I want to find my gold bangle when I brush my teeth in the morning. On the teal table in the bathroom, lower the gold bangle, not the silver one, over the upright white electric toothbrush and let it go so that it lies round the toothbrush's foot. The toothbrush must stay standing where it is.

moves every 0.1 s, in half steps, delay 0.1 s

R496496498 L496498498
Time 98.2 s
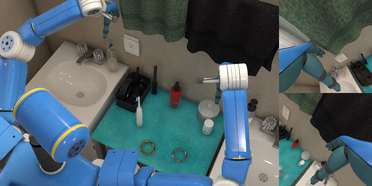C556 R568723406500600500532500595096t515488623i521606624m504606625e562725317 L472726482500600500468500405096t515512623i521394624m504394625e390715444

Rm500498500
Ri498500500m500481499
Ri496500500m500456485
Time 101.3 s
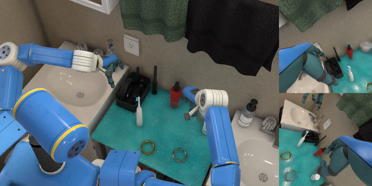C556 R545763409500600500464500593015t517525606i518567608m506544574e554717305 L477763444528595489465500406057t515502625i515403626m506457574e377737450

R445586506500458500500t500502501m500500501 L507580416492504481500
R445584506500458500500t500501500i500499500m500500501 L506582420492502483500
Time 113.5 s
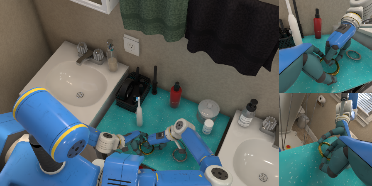C556 R514855408485599497401485507002t518534606i519556608m506545562e565776341 L506851408563573472460500408045t515495625i515412625m506456565e388809428

Rt500495501i499508500m500499507
Rt500499499i500505500m500498507
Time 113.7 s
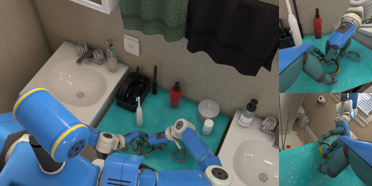C556 R514855408485599497401485507008t518529607i518561607m506544564e565776341 L506851408563573472460500408045t515495625i515412625m506456565e387809428

Rt500502499i500501500m500499507
R498488500m500500505
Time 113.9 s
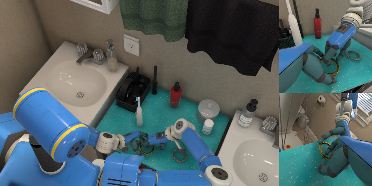C556 R514855408485599497401485507010t518529607i518564608m506543569e565776341 L506851408563573472460500408045t515495625i515412625m506456565e387809428

R498474500t500501500m500501504
R508456499500500498500
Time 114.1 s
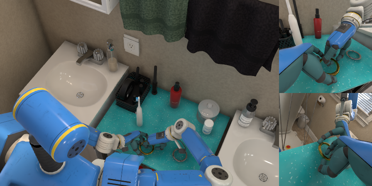C556 R514854408485599497401485507008t518530606i518564607m506543572e565776341 L506851408563573472460500408045t515495625i515412625m506456565e387809428

R526444497500500496500
R549434495501500492500
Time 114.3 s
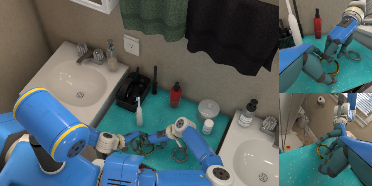C556 R515850408486599497401486507008t518530606i518564607m506543574e566774340 L506851409563573472460500408045t515495625i515412625m506456565e387809428

R569430491503500490500
R581428490503500490500e511436475 L498482502500496500500e503492508
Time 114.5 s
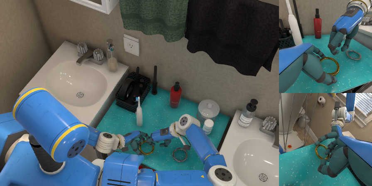C556 R519845408487599497401488507008t518530606i518564607m506544574e567770338 L506851408563573472460500408045t515495625i515412625m506456565e387809428

R585430491503500490500 L495456508500490498500e505488513
R585428493501500488500 L492422515500484498500e509484515
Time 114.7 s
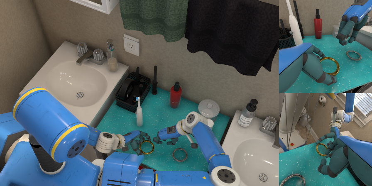C556 R529837407491600498401491506008t518530606i518564607m506544574e568764335 L506850409563573473461500408045t515495625i515412625m506456565e388809428

R585430493501500488500 L492396521500476498500e512482515
R575436492501500488500 L490380523500472498500e523480514
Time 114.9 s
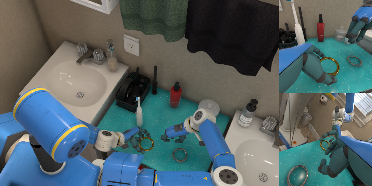C556 R538831407495600499400495506008t518530606i518564607m506544574e569758333 L505842411565572477467500406045t515495625i515412625m506456565e388807429

R559450492501500492500 L492374523500470498500e531478513
R539466494501500494500 L492374523500470498500e539476514
